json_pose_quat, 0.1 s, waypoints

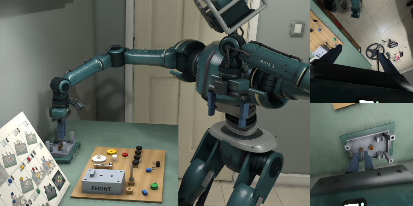R 537 -424 79, 1 -1 -100, 64 77 0, 16. L 308 249 314, 0 0 -100, 0 100 0, 110. Base. Camera 1094 943 671, -58 -76 -30, -80 59 3
{"right": {"position": [0.537, -0.424, 0.079], "rotation": [0.004, 0.340, 0.940, -0.003], "gripper": 0.016}, "left": {"position": [0.308, 0.249, 0.314], "rotation": [0.000, 0.000, -1.000, 0.000], "gripper": 0.110}, "base": [0.000, 0.000, 0.000]}

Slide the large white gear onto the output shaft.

{"right": {"position": [0.536, -0.422, 0.099], "rotation": [-0.002, 0.344, 0.939, -0.001]}, "left": {"position": [0.308, 0.248, 0.314]}}
